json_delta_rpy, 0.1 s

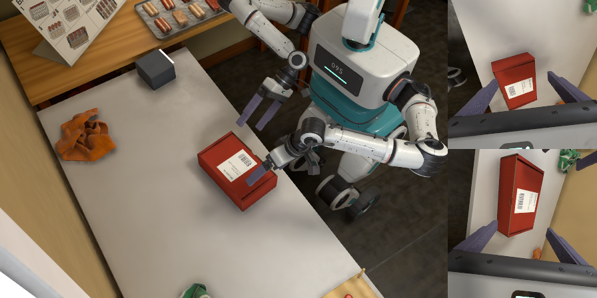R 455 -70 151, 75 0 -66, 66 1 75, 120. L 549 111 175, 30 -31 -90, 95 1 31, 122. Base. Camera 1054 610 1388, -32 -45 -84, -78 62 -3

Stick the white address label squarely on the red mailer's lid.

{"right": {"position": {"x": 0.3, "y": -3.4, "z": 4.3}, "rotation": {"roll": 0.0, "pitch": 1.3, "yaw": 0.0}, "grip": 1.00}, "left": {"position": {"x": 2.0, "y": 11.1, "z": 5.2}, "rotation": {"roll": -0.2, "pitch": -0.1, "yaw": -0.1}, "grip": 1.00}}
